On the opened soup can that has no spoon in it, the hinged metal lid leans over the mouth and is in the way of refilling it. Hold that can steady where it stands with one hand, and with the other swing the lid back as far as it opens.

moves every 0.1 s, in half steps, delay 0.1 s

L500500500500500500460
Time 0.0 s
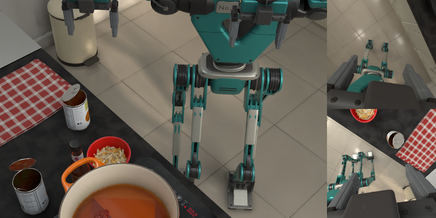C548 R467683476500600500400500504094e458655544 L562678461500600500400500504094e613644509

R502508501496504502500 L495508504499500504460
R503520502492510504500 L485520511501498513460e532500494
R503532502489516509500 L473532517501498523500e549500491
R504542501483522513500 L463542520500498530460
R505546504481524513500 L458546527500496534460
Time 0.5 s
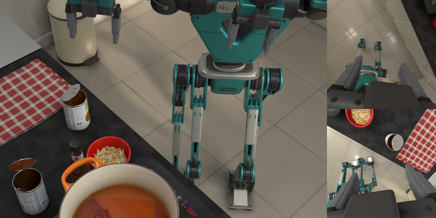C548 R467689476494600493401495514094e456656548 L557684464487599500401487502071e619644508

R505548504481524513500 L456544527500496534460
R503546502481524513500 L458542524500496534460
R502546501481524513500 L458542521501498536460
R500544503479524512500 L459540522501498536461e537510493
R499542502479526512500 L460538521500496534500
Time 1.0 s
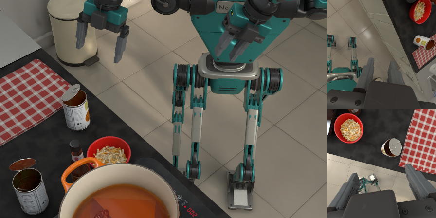C548 R468702477478595478408488538094e453659556 L545696471456590500410456499026e633646507

R499542502481526513500 L459536519500496534500
R499540502481524513500 L460536518500496534500
R497540500481524513500 L458534517500496534500
R494540501481526513500 L458532517500498534500
R493538500481526513500e512486487 L459530515500498534500
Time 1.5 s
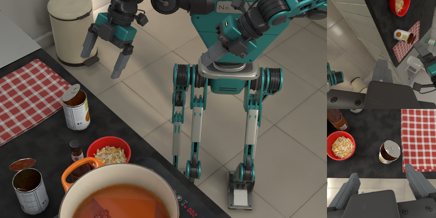C548 R467714477459585468423486562094e454658559 L533706476429571497429429496000e639650503

R493536500481524513500e502498477 L462528515499496536500
R492536501481524513500e495504466 L461526516499496536500
R492536501481524513500e493506458 L461526513500498534500
R490534500479526515500e502500452 L462524512500498534500
R488534499479526515500e507498446 L462522512500496534500
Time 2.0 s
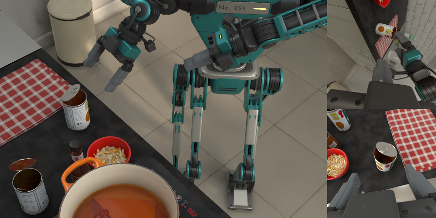C548 R465724477440572465441490580094e455657551 L522714480410543495457410495000e640660493

R490530500482522511500e503506445 L465518511501496533500e485568449
R490526500483520510500e493516448 L469516509502498528500
R491520499486516509500e493520455 L476512505501498523500
R494516498490512507500e496516465 L482508504499498519500
R497510500493508503500e498510479 L489504505499500512500
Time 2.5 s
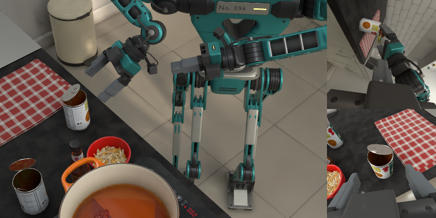C548 R462731477426559467458499591094e455660537 L514718483402518493482402494000e635677480

hold
hold
R497502500
R485512494502500501500
R472524487
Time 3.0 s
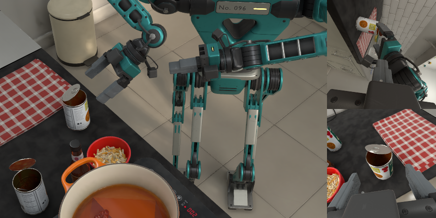C548 R461733477425558468461500592094e455661534 L513719483401515493486401494000e634681478

R463532483
R460536481
R456538478
R457536481
R463528486
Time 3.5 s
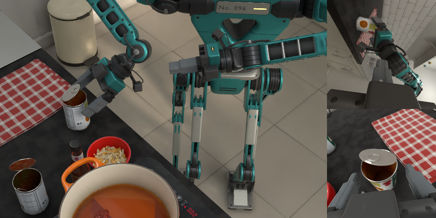C548 R450742472425558468461499592094e451667533 L513719483401515493486401494000e635681479

R475518490
R488508493
R497502498
hold
R500500500500500500460
R500500500500500500460
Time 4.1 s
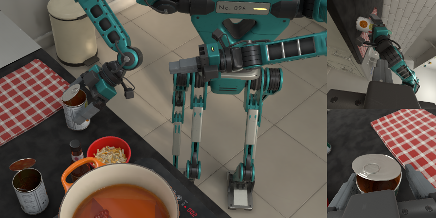C548 R446746470425558468461500592094e448670533 L513719483401515493486401494000e635681479

R500500500500500500460
R500500500500500500460
R500500500500500500460
R500500500500500500460
R500500500500500500490
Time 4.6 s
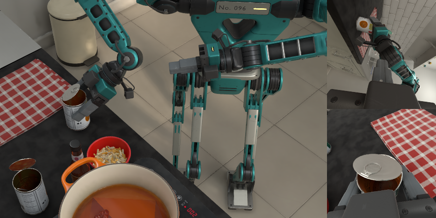C548 R446746470425558468461500592069e448670533 L513719483401515493486401494000e635681479

R500500500500500500490
R500500500500500500490
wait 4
R503500500500492500500 L490504500
R504500498500484500500 L481506499
R505500496500476500500 L477506498
R509500494500468500500e488502543 L477504498
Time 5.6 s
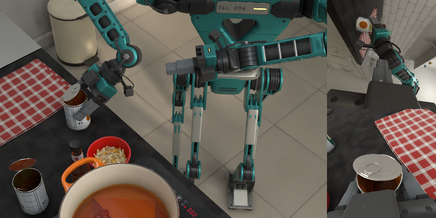C548 R446746469428558462453499588069e447671535 L511719483401515493485401494000e632682478

R510500493500466500500e490500547 L478504499
R509500494500466500500e492500549 L478506499500498500500
R511500495500464500500e496494549 L478506499
R511500495500464500500e504488545 L478506499
R511500495500466500500e508484543 L480506498
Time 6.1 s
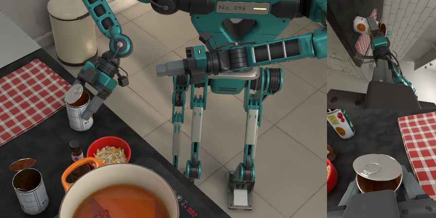C548 R449746468445558440426499568069e445671548 L504721483401515492486401494000e625682477

R511500495500466500500e511484540 L480504498
R510500497500466500500e510484537 L478504499
R511500498500466500500e509488536 L477506498
R511500498500466500500e507492535 L477506498
R510500497500466500500e505498534 L478506499
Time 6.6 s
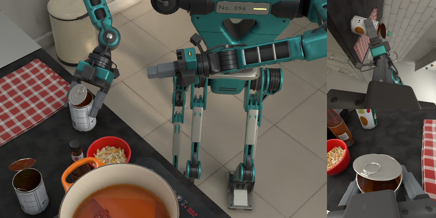C548 R452746467467558425408499540069e448667559 L498722482401515492486401494000e619684477

R511500498500464500500e504502532 L480506498
R512500501500464500500e502506531 L480504498
R510500500500466500500 L478504499
R510500500500466500500 L478506499
R512502501500466500500 L478506499
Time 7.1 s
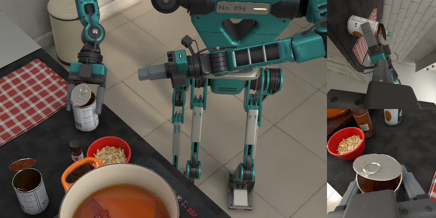C548 R455746466494558419400499507069e448668568 L492724482401515492486401494000e613685477

R513502502500466500500 L478504496
R513502502500464500500 L478506499
R512502501500464500500 L480506498
R510502503500466500500 L477506498
R510502503500466500500 L477504498
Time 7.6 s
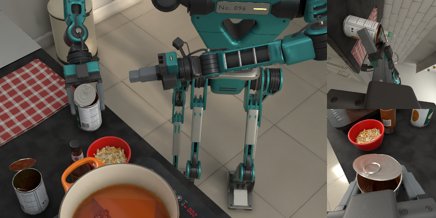C548 R459746467522558421404499473069e446674573 L486725481401515492486401494000e608688477

R510502503500466500500 L478504499
R510502503500466500500 L480506498
R509502504500474500500 L478506499
R506502502500482500500 L480504498
L488502499
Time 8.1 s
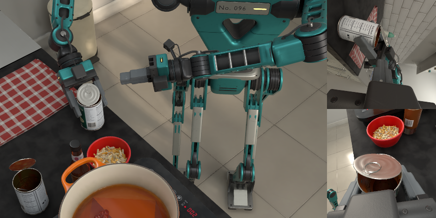C548 R461746468544558431416499446068e443680571 L480727481401515492485401494000e602690478

hold
R500502500502500501500 L500500500
hold
R500502500500500500500
hold
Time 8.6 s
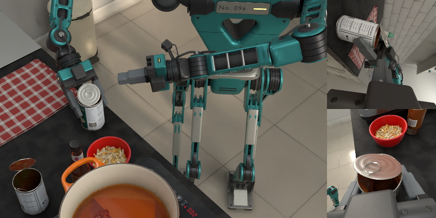C548 R461746468545558432417499444068e443680571 L479727481401515492486401494000e601691479

hold
L484506498
L468512496
L453514493
L448514487
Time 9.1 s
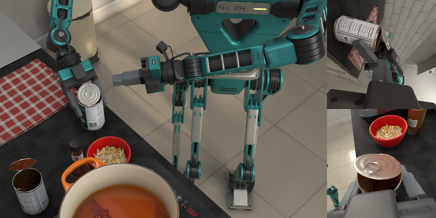C548 R461746468546558432417500444068e443680571 L474729480401515492485401494000e598693479

L456510483
L465502480
L477494474
L488488469
L495482466
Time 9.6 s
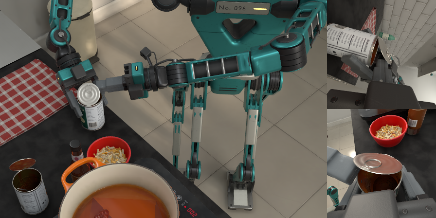C548 R461746468546558432417500444068e443680571 L464729475401515492485401494000e589701481

L500478466
L503480465
L501484464499500502500
L503492462
L504500461
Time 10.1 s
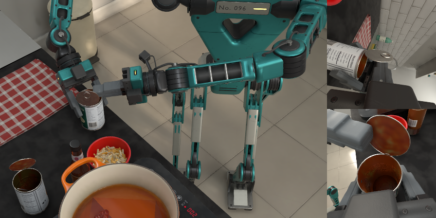C548 R461746468546558432417500444068e443680571 L464724465401514492486401494000e590706480

L503506465
L501510471
L501510478
L502510484
hold
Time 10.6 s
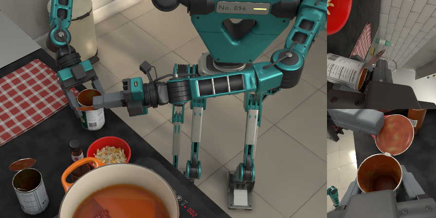C548 R461746468546558432417500444068e443680571 L465726457401514492486401494000e590715481

L500502497
hold
hold
L510484510
R500502497500502500500 L525470516
R498502496500508500500 L551464512
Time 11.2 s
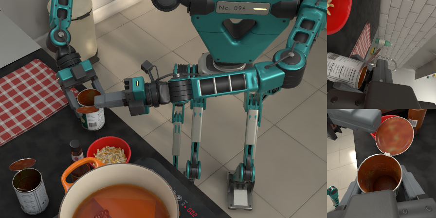C548 R461746468546558432417500444068e443680571 L467724458401514492486401494000e591714480

R495502496500518500500 L571466507
R492502497500528500500 L582468503
R489502495500534500500 L580470502500502500540
R486502495502536501500 L574474500500502500540
R488502496502536501500 L564478500501500498540
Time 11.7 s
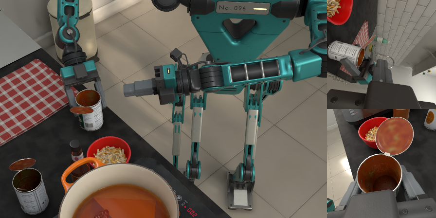C548 R460746467530558424407500463068e444677573 L487715459401514492486401494000e611699474

R488502496500538500500 L550484499501500498540
R488502496500538500500 L534488500500500500540
R488502496500536500500 L517494500500502500540
R488502499500536500500 L506498499500502500540
R488502499500538500500e510474473 L500500500500500500540
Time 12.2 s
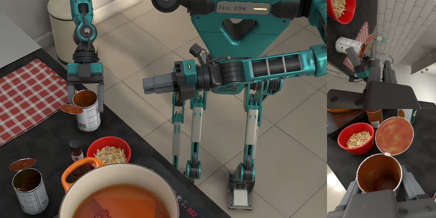C548 R456746467502558418400500497068e447671571 L497712459401515492486401494014e623694474

R488502499500538500500 L500500500500500500540
R488502499500536500500 L500500500500500500540
R487502501500536500500 L498500499500500500540
R489502502501536498500 L497502500500500500540
R489502502501536498500 L500502500500500500540
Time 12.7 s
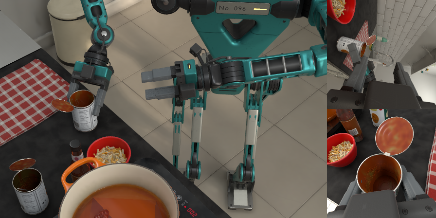C548 R453746467474557422405500531068e449666563 L497712459401515492486401494059e623694474

R489502502500536500500e495502459
R490502503500536500500e492506457
R490502503500536500500
R488502503500536500500
R488502503500536500500
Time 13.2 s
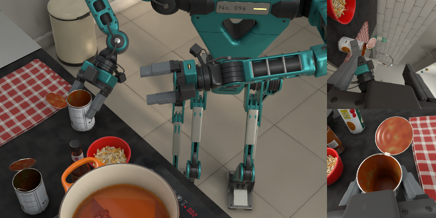C548 R450746468449557436421500562068e447668552 L497712459401515492486401494094e624694474

R489502505500536500500e495516452
R489502505501536498500e504506451
R490502503501536498500
R489502505500536500500
R489502505500534500500
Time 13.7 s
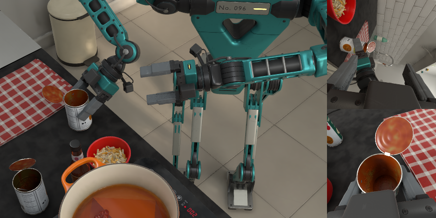C548 R448746469431558457447499585068e446672540 L497712459401515492486401494094e623694474

R493502503500526500500
R496502502500518500500
R496502502500510500500
hold
R498502499
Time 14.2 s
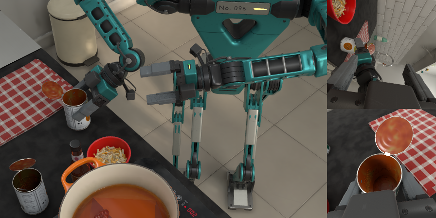C548 R446746470424558471464500593068e448671531 L497712459401515492486401494094e623694474

hold
R498502499500500500526
hold
hold
hold
hold
